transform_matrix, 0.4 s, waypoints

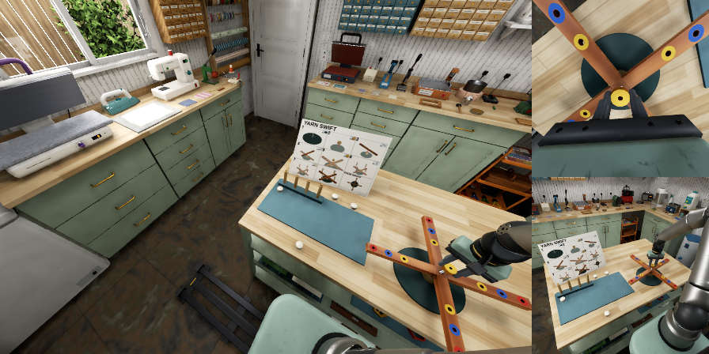R 448 -235 114, 0 0 -100, 44 90 0, 31. Base. Camera 2 190 727, 59 34 -73, 50 -87 0
matrix: -0.898 0.440 -0.001 0.448 0.440 0.898 0.000 -0.235 0.000 0.000 -1.000 0.114; gripper: 0.031
base: 0.000 0.000 0.000

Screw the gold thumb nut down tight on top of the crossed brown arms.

matrix: -0.897 0.442 0.000 0.448 0.442 0.897 -0.001 -0.234 -0.001 -0.001 -1.000 0.101; gripper: 0.021
